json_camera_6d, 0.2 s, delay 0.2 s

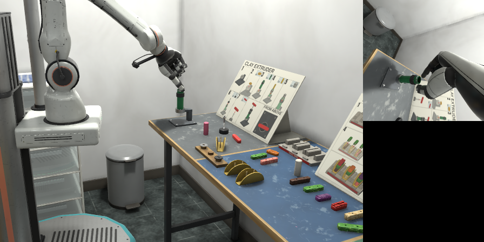R -4 -155 1652, 56 77 30, -6 -32 94, 16, tips 22 41 177, 21 93 178, 9 64 93, -14 58 82, -31 58 74. Base. Camera 549, 1 -95 -32
{"arm": {"position": [-0.004, -0.155, 1.652], "rotation": [-0.828, 0.546, 0.131, -0.063, -0.321, 0.945], "gripper": 0.016, "thumb": [0.022, 0.041, 0.177], "index": [0.021, 0.093, 0.178], "middle": [0.009, 0.064, 0.093], "ring": [-0.014, 0.058, 0.082], "little": [-0.031, 0.058, 0.074]}, "base": [0.000, 0.000, 0.000]}

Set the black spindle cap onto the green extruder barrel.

{"arm": {"position": [-0.003, -0.166, 1.648], "rotation": [-0.828, 0.546, 0.131, -0.063, -0.322, 0.945], "gripper": 0.016, "thumb": [0.022, 0.040, 0.177], "index": [0.021, 0.094, 0.178], "middle": [0.009, 0.062, 0.103], "ring": [-0.014, 0.058, 0.090], "little": [-0.030, 0.054, 0.082]}, "base": [0.000, 0.000, 0.000]}
